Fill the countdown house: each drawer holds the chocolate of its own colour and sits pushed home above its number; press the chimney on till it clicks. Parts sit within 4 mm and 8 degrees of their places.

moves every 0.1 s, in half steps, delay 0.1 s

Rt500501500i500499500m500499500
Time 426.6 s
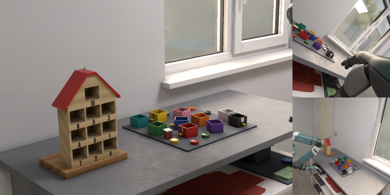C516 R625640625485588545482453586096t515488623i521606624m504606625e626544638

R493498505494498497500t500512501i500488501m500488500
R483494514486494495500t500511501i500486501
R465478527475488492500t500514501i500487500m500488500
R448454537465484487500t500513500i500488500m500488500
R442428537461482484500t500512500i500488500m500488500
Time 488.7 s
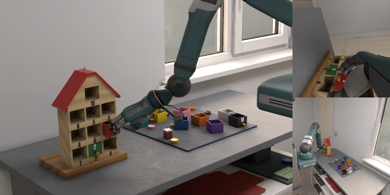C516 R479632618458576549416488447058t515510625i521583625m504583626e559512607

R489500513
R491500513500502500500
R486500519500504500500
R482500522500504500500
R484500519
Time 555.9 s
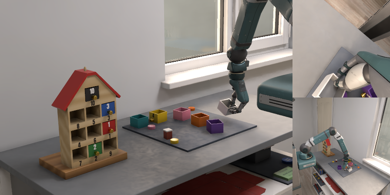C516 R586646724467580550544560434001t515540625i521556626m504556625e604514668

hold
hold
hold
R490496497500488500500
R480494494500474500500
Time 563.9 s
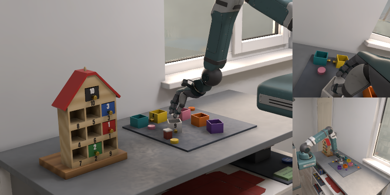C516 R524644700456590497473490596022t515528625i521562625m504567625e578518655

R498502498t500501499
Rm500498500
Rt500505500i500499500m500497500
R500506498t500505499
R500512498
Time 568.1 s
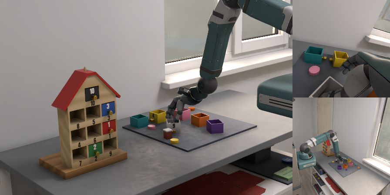C516 R523653710456590498477490597059t516510624i521584625m505584625e576528660

R502498498t497498500
R500490500
R500478500
R503464490t501500500
R510458479t501501500
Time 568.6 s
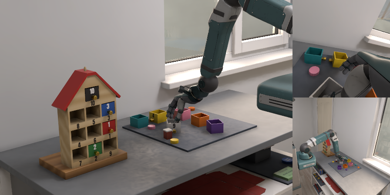C516 R523650709456590498477490597061t514508624i521584625m505584625e578524659

R520474462500498500500
R525492452t501501500
R520502462500498500500
R510502477
R503502488
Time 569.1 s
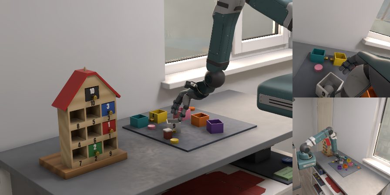C516 R528645701455589498475490596060t515509624i521584625m505584625e579519656

hold
hold
R500500500
R500500502
R491500511
R482500522
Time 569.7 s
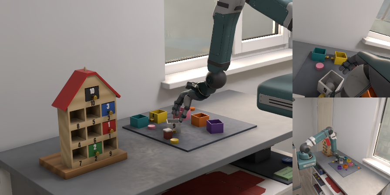C516 R528646700455590498475490596060t515509624i521584625m505584625e578518656

R475504534
R472510542
R479526532
R488536517
R497530508
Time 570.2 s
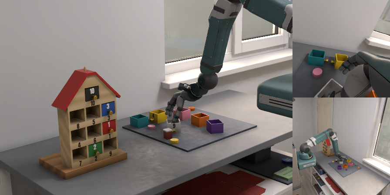C516 R522650708456590498475490596060t515509624i521584625m505584625e577524658

R502520502
R502510500
hold
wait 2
Rt499500500
hold
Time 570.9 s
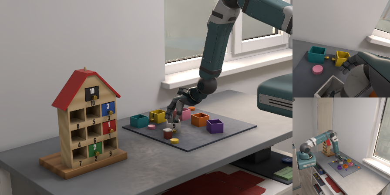C516 R522653708456590498475490596060t516510624i521584625m505584625e576528660

R502502504t498499500
R499502510500502500500
R499502514
R499502514
R499502510t498501500
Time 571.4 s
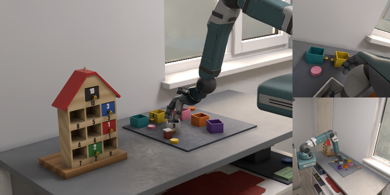C516 R521653710456590498476491597061t516508624i521584625m505584625e576529660

R502500504
R502496500t497502500
R502486496
R505474490t500501500
R510462483
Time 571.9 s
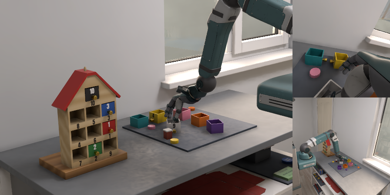C516 R522650710456590498476490597060t513510624i521584625m505584625e577526659

R515462471t502500500
R522478456500498500500
R525496452
R518504463500498500500
R510502479
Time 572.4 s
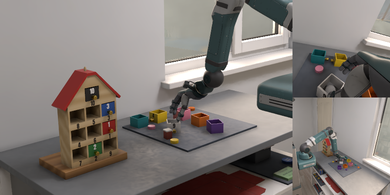C516 R527646701455589498475490596060t515510624i521584625m505584625e578519656

R503502490
hold
hold
hold
R498492498507492495500
R496486496513482487500
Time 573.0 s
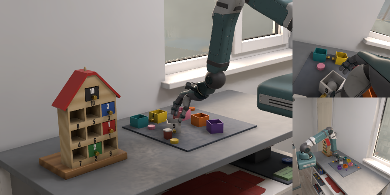C516 R527646699456590497474490596060t515510624i521584625m505584625e578518655

R495486493522470478500
R491488493531460471500
R489490491535456467500
R491490491537454467500
R491490489537454467500
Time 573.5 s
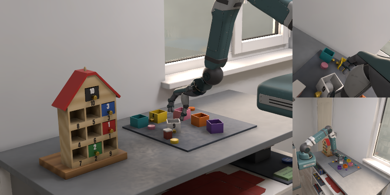C516 R526643698477597511440477577060t515510624i521584625m505584625e578515652

R491492487537454467500
R491494487537454467500
R491494489537454467500
R491494489539456470500
R493496487539456470500
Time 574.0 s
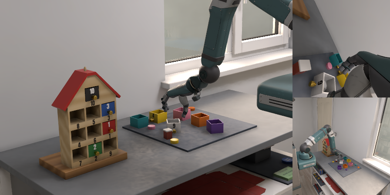C516 R525641696495593537410480539060t515510624i521584625m505584625e576513649

R495496487537458471500
R495500489535464475500
R497524494526472480500
R498550496517480486500
R498564498511490493500
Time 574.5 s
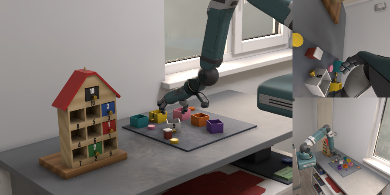C516 R524641694498577564400497501060t515510624i521584625m505584625e573515647

R500566498504496498500
R500550498
R500530498t500505500i500495500m500495500
R500514500
Rt500505500i500495500m500495500
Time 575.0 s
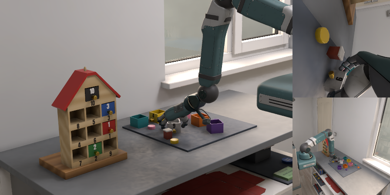C516 R524656694497574568400500496055t515512624i521582625m505582625e568528651

Rt500504500i500495500m500495500
Rt500499500i500495500m500495500
Rt500501500i500499500m499500500
Rt500508499i500498500m500500499
Rt501514498i500496499m500499499
